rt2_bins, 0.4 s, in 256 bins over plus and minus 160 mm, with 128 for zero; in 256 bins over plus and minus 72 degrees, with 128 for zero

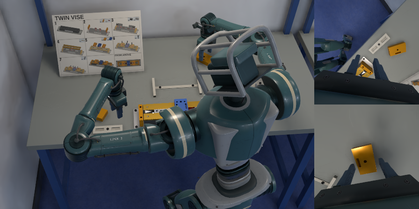R 621 -245 39, -2 -1 -100, 47 -88 0, 70. L 332 330 179, 0 -1 -100, 98 19 0, 39. Base. Camera -687 597 1409, 60 -26 -75, -41 -91 -1

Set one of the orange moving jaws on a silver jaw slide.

0 128 130 128 128 128 128 93 128 128 128 128 128 128 165 128 128 128
